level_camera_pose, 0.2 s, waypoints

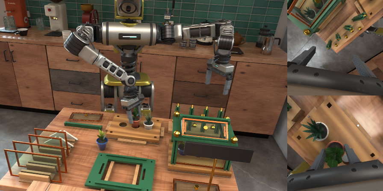R -14 663 1026, 19 97 -15, -61 0 -79, 53. L 360 455 1003, 0 100 0, -44 0 90, 110. Base. Camera 735, 2 46 89, 100 -5 0
R497666506519597485439500421053 L590614501500600500456500590110 B500500500

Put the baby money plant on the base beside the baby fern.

R497669506519597484438500421052
